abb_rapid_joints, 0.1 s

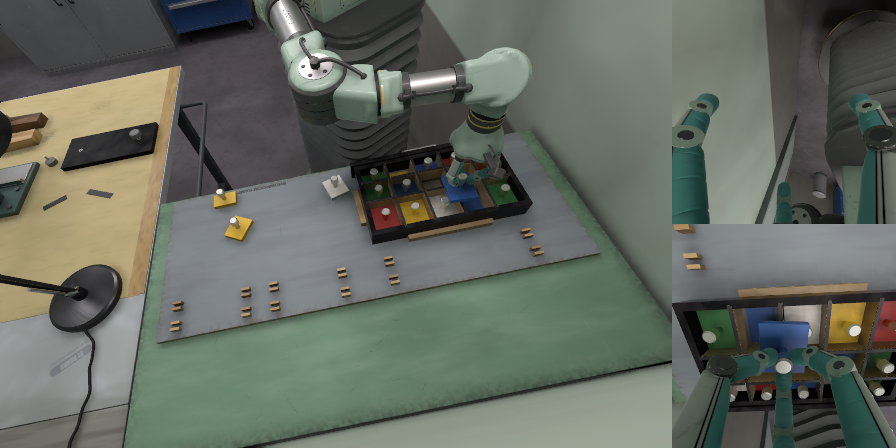R joints 81 26 -82 79 -136 112 -12, 572 -143 121, -1 0 -100, -88 -47 1, 14, tips 0 -16 146, 13 7 146, -13 7 146. L joints 159 12 -131 131 -60 85 -41, 264 159 353, -11 39 -91, 4 -92 -39, 142, tips 0 82 147, 71 -41 147, -71 -41 147. Torso joints 383. Base. Camera 779 -590 679, -46 26 -85, 63 77 -11
T_ROB_R: MoveAbsJ [80.7,25.5,-82.4,79.4,-135.6,112.4,-11.6], vmax, fine, tool0;
T_ROB_R: g_MoveTo 14.3;
T_ROB_R: Set_thumb [0.0,-15.7,145.8];
T_ROB_R: Set_index [12.8,7.1,146.2];
T_ROB_R: Set_middle [-13.3,7.3,146.0];
T_ROB_L: MoveAbsJ [158.6,12.2,-130.6,131.2,-59.7,85.4,-40.6], vmax, fine, tool0;
T_ROB_L: g_MoveTo 142.1;
T_ROB_L: Set_thumb [0.0,82.0,146.6];
T_ROB_L: Set_index [71.1,-41.0,146.5];
T_ROB_L: Set_middle [-71.1,-41.0,146.5];
Set_torso [383.0];
Set_base [0.0,0.0,0.0];

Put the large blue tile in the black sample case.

T_ROB_R: MoveAbsJ [81.4,19.1,-83.4,69.1,-134.6,109.8,-18.1], vmax, fine, tool0;
T_ROB_R: g_MoveTo 0.5;
T_ROB_R: Set_thumb [0.0,-5.0,140.6];
T_ROB_R: Set_index [-3.0,-1.7,137.3];
T_ROB_R: Set_middle [2.5,-0.8,137.1];
T_ROB_L: MoveAbsJ [158.6,12.2,-130.5,131.3,-59.6,85.4,-40.5], vmax, fine, tool0;
